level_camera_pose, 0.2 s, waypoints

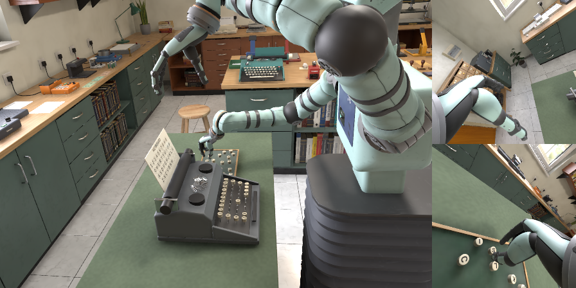R -87 704 1261, -1 100 0, -78 0 62, 11, tips 13 22 105, 13 55 106, 5 37 63. L -83 202 664, 0 100 0, 92 0 39, 81, tips 13 10 103, 18 -89 104, 3 -90 105. Base. Camera 746, -3 46 89, 100 7 0
R478676565499600500422500562011t500500500i500500500m500500500 L479550416500600500592500539081t500500500i500500500m500500500 B500500500

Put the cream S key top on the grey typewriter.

R478677565499600500419500559012m500500499
